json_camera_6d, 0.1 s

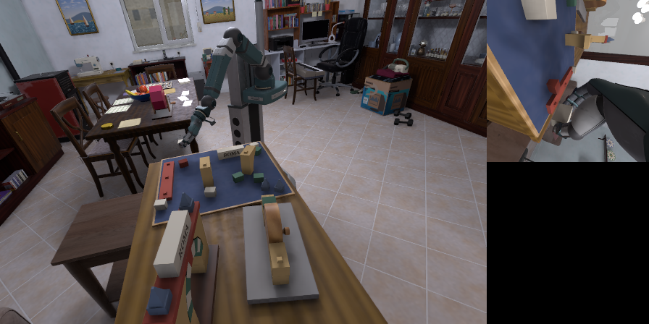R -292 -94 1140, -70 67 27, 13 48 -86, 35, tips 15 20 124, 22 70 125, 4 71 125. Base. Camera 589, -9 -84 -53
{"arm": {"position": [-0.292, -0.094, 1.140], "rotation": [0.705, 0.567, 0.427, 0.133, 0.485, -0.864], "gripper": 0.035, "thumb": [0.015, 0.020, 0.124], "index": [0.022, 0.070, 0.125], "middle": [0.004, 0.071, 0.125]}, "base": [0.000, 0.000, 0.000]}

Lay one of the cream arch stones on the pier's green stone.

{"arm": {"position": [-0.273, -0.127, 1.132], "rotation": [0.791, 0.523, 0.316, 0.056, 0.453, -0.890], "gripper": 0.020, "thumb": [0.016, 0.035, 0.121], "index": [0.021, 0.059, 0.123], "middle": [0.004, 0.065, 0.124]}, "base": [0.000, 0.000, 0.000]}
